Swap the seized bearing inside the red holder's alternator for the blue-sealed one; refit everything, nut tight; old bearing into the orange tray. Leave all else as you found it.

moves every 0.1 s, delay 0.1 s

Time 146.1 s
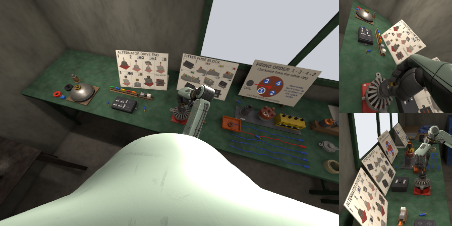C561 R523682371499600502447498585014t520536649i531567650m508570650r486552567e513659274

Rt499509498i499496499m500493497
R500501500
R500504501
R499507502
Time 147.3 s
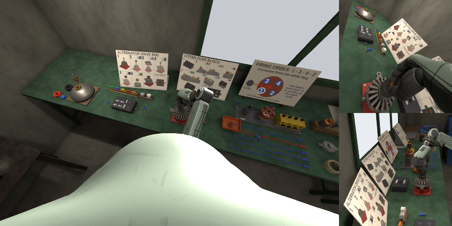C561 R523687372499600502448498585014t520535649i531567650m509570650r486552567e513660273

Rt500512497
Rt500513496i499495498m499492496
Rt500515496
R501501500500502500500
R501501499500515500500
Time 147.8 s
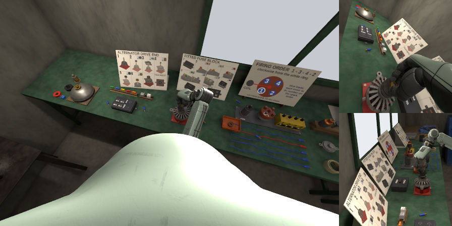C561 R523687372499600502448498585014t520536649i531567650m508570650r486552567e513660273

R500501499500529500500t500514496
R500501499500535500500
R500501499500535500500
R500501499500533500500
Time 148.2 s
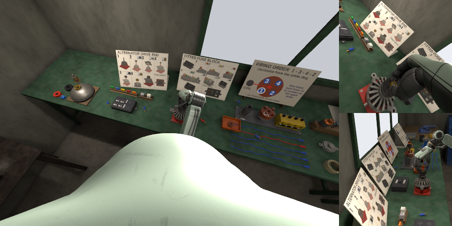C561 R523687372499600502488498599014t520537648i531567650m508571650r486552567e508662266

R500501498500532500500
R499501498500532499500
R499501498500533499500t500512497i499494498m499489496
R499501498500534500500
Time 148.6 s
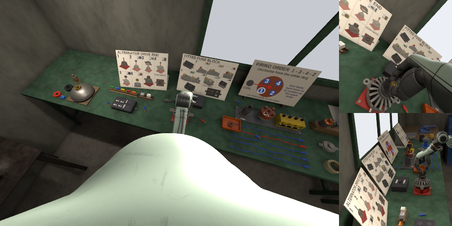C561 R523687372501600502537498593014t520537648i531568650m508572650r486552567e504663262

R499501498500534500500
R499501498499535500500
R499502498499537500500
R499502498499540500500
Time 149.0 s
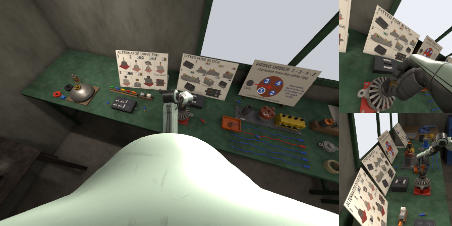C561 R523687372501600502579498561013t520537648i532568650m507571650r486552567e501662267

R498501498499542500500
R498501498499544500500
R498501498498534500500
R498501498498516500500i498492497m500489495
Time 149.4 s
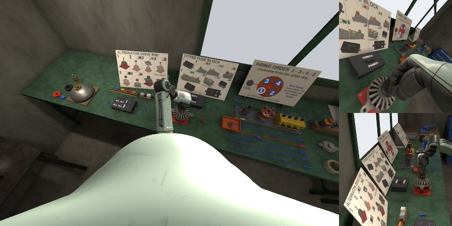C561 R523687372503600501600497502013t520537648i532568650m507571650r486552567e498657282

hold
hold
R498501498499498500500t499509498i498495498m500492497
R498501498500496500500t499503499i499498499m500497499
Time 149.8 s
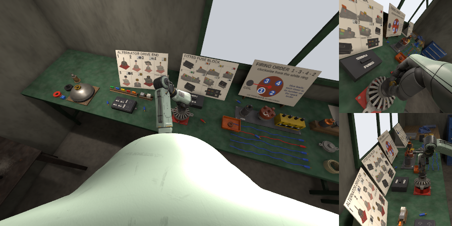C561 R523687372503600500600497495013t521537648i532568650m508571650r486552567e497656286

R498501498500496501500t499500500i500501500m500501500
R498501499499496501500t500499500
R501501502m500501500
R505501505500499500500t500499500i500500499
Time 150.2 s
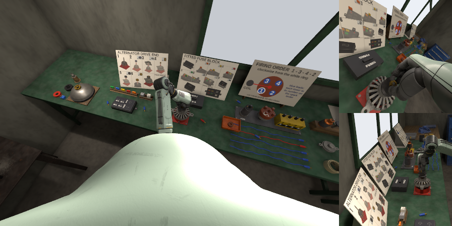C561 R523687372502600500600498501017t521536649i532570650m508573651r486552567e498656285

R508501507500496500500t500497500i500502500m500503500
R510500507500493500500t499494499i500509500m500507499r500499503
R512499506501492500500t499492499i499513500m500509499r501497507
R512499505501492500500t499495499r501497508
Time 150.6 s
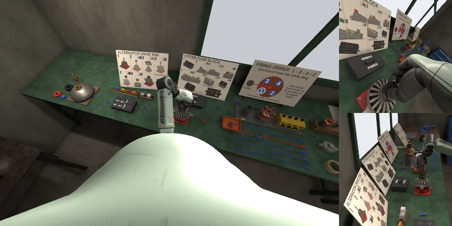C561 R527688374502600500600498508030t520527649i532575650m508577650r486551569e499656286

R512500503500492500500r501498508
R511500501500491500500t499504499r500500506
R509500498501491499500t498508499r500500504
R509500495501492499500t496512499
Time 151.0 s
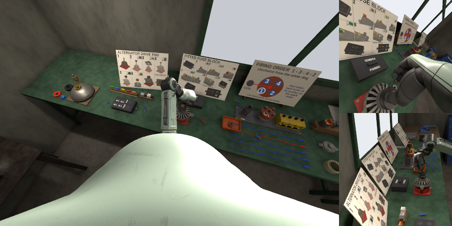C561 R531688376502600500598498521048t524516649i531583650m508582650r487549578e501657283

R508500493500492500500t493514499
R507500491499491500500t489517498
R505500489500491499500t486519498
R503501487500491499500t485519498
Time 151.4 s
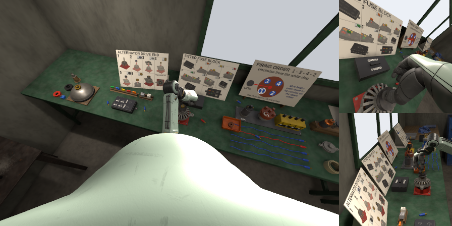C561 R532687374502600501594498533046t533518649i531583650m508583650r487548579e502658279

R502501487499490499500t479519497
R502501487499490500500t476517497
R500501488499490500500t473516496
R499501490499490499500t471514496
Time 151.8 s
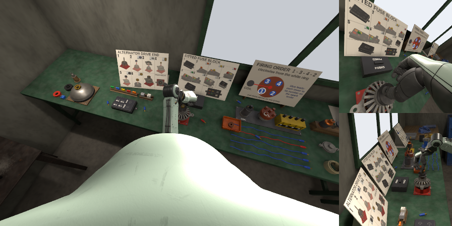C561 R530687373501600502590498544038t537526649i531583650m508583650r487548579e502660273

R499501492499490499500t469514495
R498500499500490500500t478518494
R494500506500490500500t496505499
R492501509500491500500t510492503
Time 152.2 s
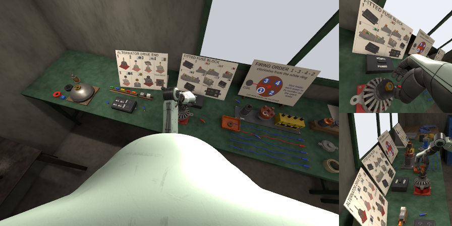C561 R527688373502600502583498556024t504539644i531583650m508583650r487548579e501661271

R492500509500491500500t515490504
R494499509500491500500t518490504
R498500512501492500500t518497503
R501501512501492501500t512502501
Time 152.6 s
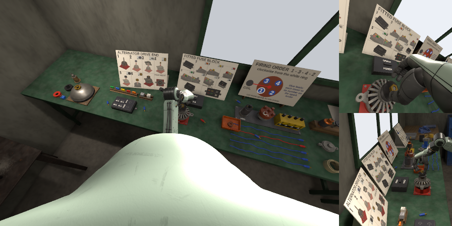C561 R525688376502600501574498567040t517524649i531583650m508583650r487548579e502661271

R504500510500492500500t507505500
R507499507500492500500t503505500
R507499504501492500500t500504500
R507499502501492500500t497503500
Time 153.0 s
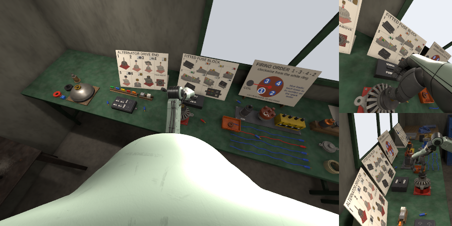C561 R526688379502600501565498576037t527527649i531583650m508583650r487548579e503661272

R507500500500492500500t494503499
R508500498500492500500t492502499
R507501495500491500500t489500499
R506501492500491500500t487497500
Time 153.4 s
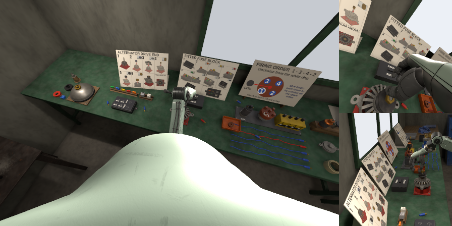C561 R529687380501600502555497584030t529534648i531583650m508583650r487548579e505661271

R503501489500491500500t487493501
R500502489500492500500t490489501
R496502490499492500500t495487502
R493501492499491500500t499489502
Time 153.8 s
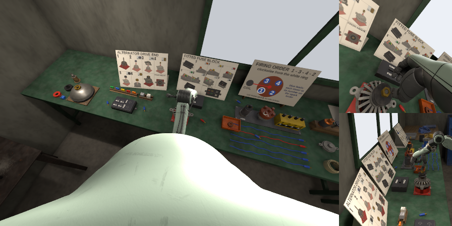C561 R530688377501600503543497590031t513533647i531583650m508583650r487548579e505662268

R492500494500491500500t502493501
R492500496500492500500t505500500
R491500498500492500500t505504500
R490500500500492501500t504505500
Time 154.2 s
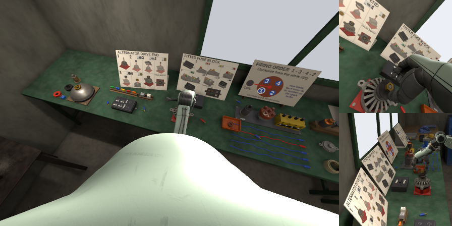C561 R526688374501600502531498595039t516525649i531583650m508583650r487548579e505663265

R490500502500492501500t504506500
R491500505500492500500t503506500
R492500507500492500500
R494500508500491500500t502506499
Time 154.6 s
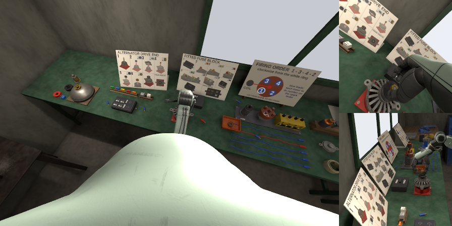C561 R522688375501600502518498598038t519526649i531583650m508583650r487548579e505662265

R496500509500491500500t502507499
R499499510501492501500t501508498
R501499509501492501500
R504500508500492500500t497507499
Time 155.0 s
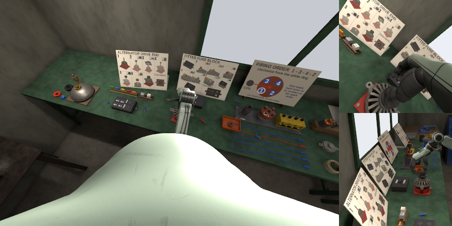C561 R520688379500600502505498600034t523530649i531583650m508583650r487548579e506662268

R506500506500492500500t496504499
R507500504500492500500t494502500
R508500502500492500500t493498500
R509500499500491500500t493496501
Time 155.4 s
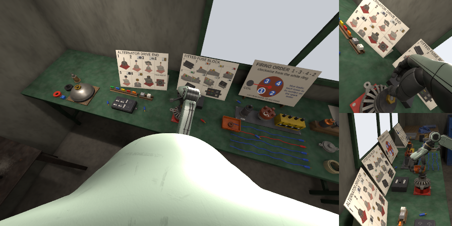C561 R522688381500600502492498600027t522537647i531583650m508583650r487548579e508661272

R508501496500491500500t494493501
R507501494500492500500t496491501
R504501492500492500500t497489502
R502501491499492500500t500488502
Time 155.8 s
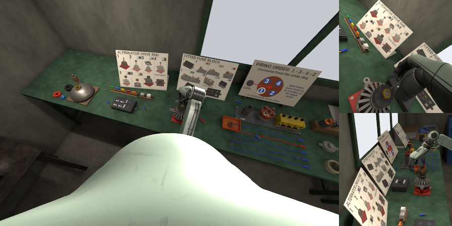C561 R525687380500600503479497598027t516537647i531583650m508583650r487548579e510660273

R500501489499492500500t502488502
R497501490500492500500t505490502
R495501490500491500500t506493501
R493501492499492500500t507497501
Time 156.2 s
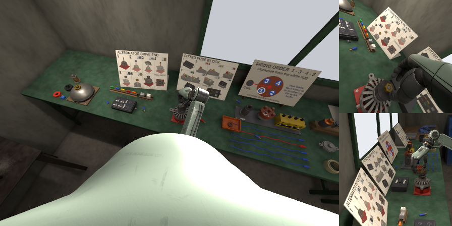C561 R524688376500600503465497593041t517523649i531583650m508583650r487548579e511660272

R492500494499492500500t505502500
R491500496500492501500t501505499
R491500498500492501500t499506499
R490500500499492500500t499507499
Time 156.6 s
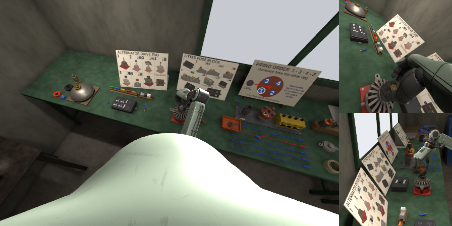C561 R521688374499600503455497589040t520524649i531583650m508583650r487548579e511660272

R490500503500492500500t499507499
R491500505500491500500t499507499
R488499504500491500500t498506499
R487499501500492500500t498506499
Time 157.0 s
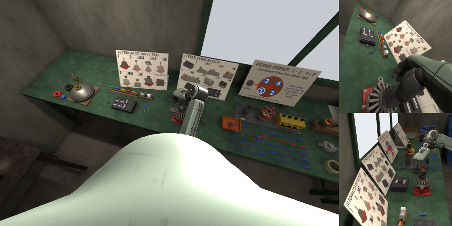C561 R516688375499600502443498582036t521528649i531583650m508583650r487548579e511660274

R495500493500492500500t498504500
R506500485500492501500t500499500
R515500486500492501500t500497500
R519500492500491500500t501497500
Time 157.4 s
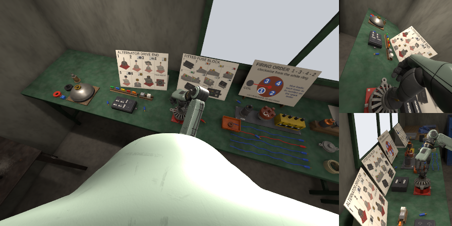C561 R516688371498600502433497575031t519532648i531583650m508583650r487548579e512660274

R519501501499491500500
R517502507499493500500
R511501505500496500500
hold
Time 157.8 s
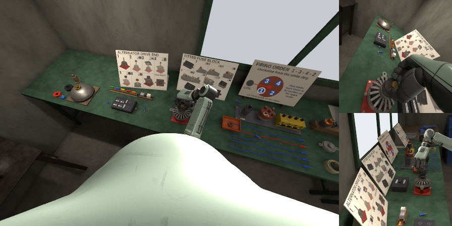C561 R523688371498600502425497566034t520530648i531583650m508583650r487548579e516657278

hold
hold
R493499503
R488499504
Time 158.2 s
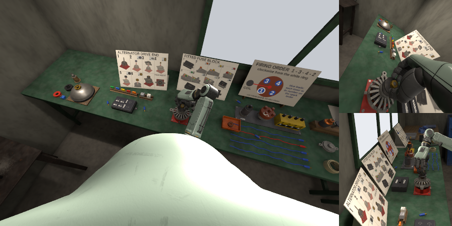C561 R523688371498600502425497566034t520530648i531583650m508583650r487548579e517657279

R487499503
R489499501
R490499501
R491500503t499505500
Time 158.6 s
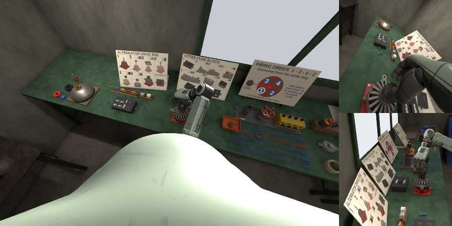C561 R518688372498600502425498566038t520526649i531583650m508583650r487548579e515657280

R492501506t499506500
R494500507
R496500509t497507499
R499500510
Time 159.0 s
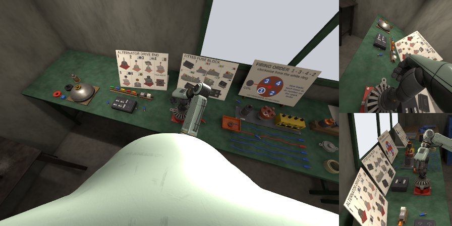C561 R515688374498600502425498566035t522529649i531583650m508583650r487548579e514657280

R502500510t495504499
R504499509t494501499
R506499508t493498500
R508500506t494496500
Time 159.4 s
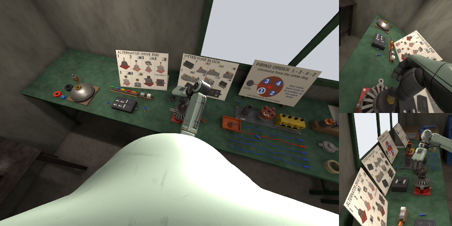C561 R515688378498600502425497566028t520536648i531583650m508583650r487548579e515656283

R509501504t495494501
R509500502t497492501
R510500499t498490501
R510500496t500489502
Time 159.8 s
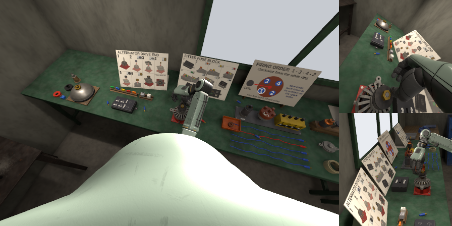C561 R519688379498600502425497566029t515535647i531583650m508583650r487548579e517655285

R508500494t502489502
R505501492t504490502
R503501490499500500500t505493501
R501501490t506496501
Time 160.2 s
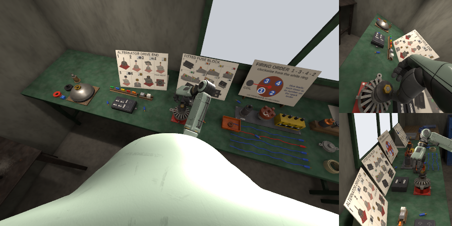C561 R521687377498600502425497566038t514526649i531583650m508583650r487548579e517655284

R499501491t507500500
R497500492t505503500
R495500494t503504500
R493500496t501505500
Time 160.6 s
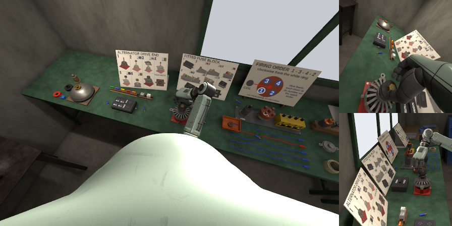C561 R521687373498600502425498566040t521524649i531583650m508583650r487548579e516657281

R492500497t500506499
R492500499t499507499
R492501502t499506499
R492500504t498505499
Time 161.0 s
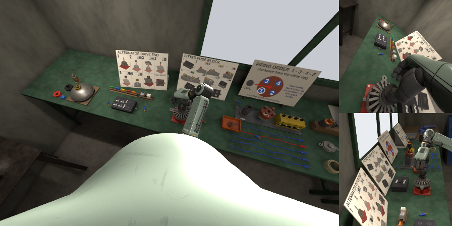C561 R517688372498600501425498566037t522527649i531583650m508583650r487548579e515657280

R494500506
R496500508t497505499
R497500509t496505499
R500500510
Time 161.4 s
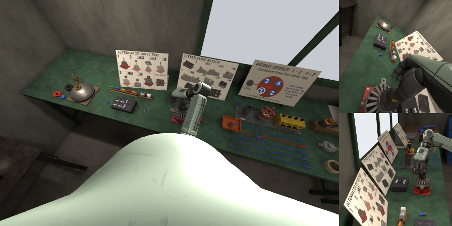C561 R515688375498600501425498566033t523531648i531583650m508583650r487548579e514657281

R503500510t494501500
R506500509
R508500506t494496501
R509500504t496494501
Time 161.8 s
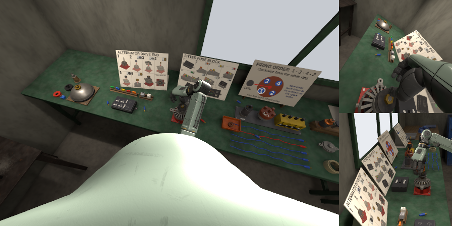C561 R516688378498600501425498566027t519537647i531583650m508583650r487548579e515656284

R509500502t497492501
R510500500t497490502
R510500497t498488502
R509500495t500487502
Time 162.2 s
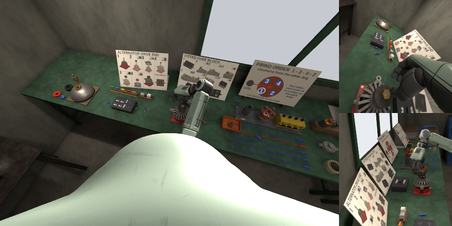C561 R519688379498600502425498566028t515536648i531583650m508583650r487548579e517655285

R507500492t503488502
R505501491t505490501
R502501491t506494501
R500500492t505499500
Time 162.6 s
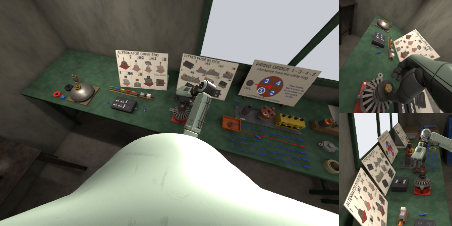C561 R522688376498600502425498566042t517522649i531583650m508583650r487548579e517656283

R498500492t504502500
R496501493t503504500
R494500495t501506499
R493500496t499506499
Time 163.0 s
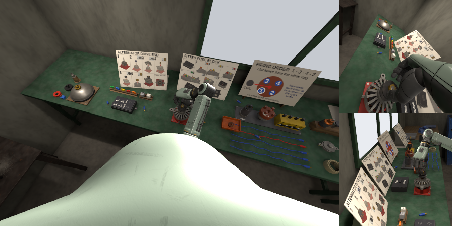C561 R520688373498600502425498566040t521524649i531583650m508583650r487548579e516657281

R492500498t498505499
R491500501t498505499
R491500504t499506499
R492501506t499507499
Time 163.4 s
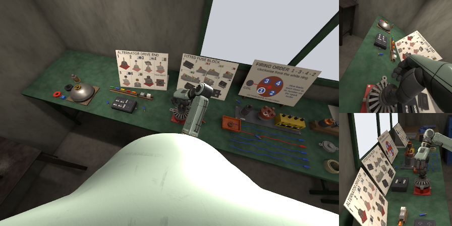C561 R517687373498600501425498566038t520525649i531583650m508583650r487548579e514657280

R494501507t498507499
R496501509t497508499
R499501511t496507499
R502500511t494504499
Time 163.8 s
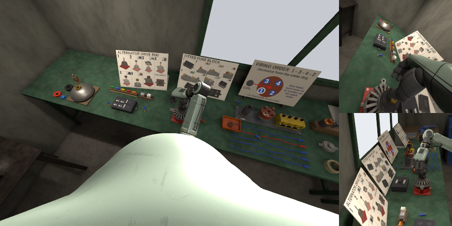C561 R515688375498600501425498566033t523531648i531583650m508583650r487548579e514657281

R505499509t494501500
R507499508t493498500
R505500511t496496501
R504501514t498494501
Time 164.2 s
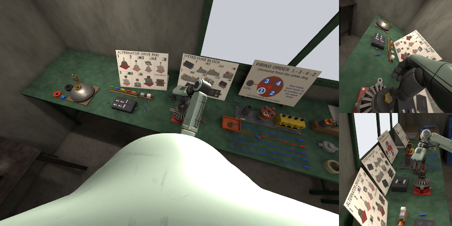C561 R516688379498600501425498566028t517536648i531583650m508583650r487548579e515656284

R511500509t501495501
R519499499t503497500
R520499488
R515500480
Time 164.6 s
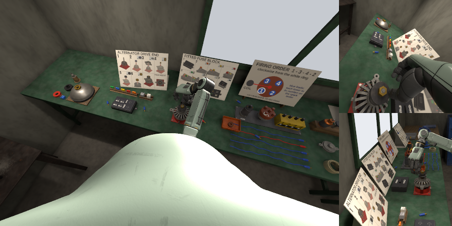C561 R522688381498600501425498566034t518530648i531583650m508583650r487548579e518653287

R504501477t501500500
R496501478
R496501487
R499501496
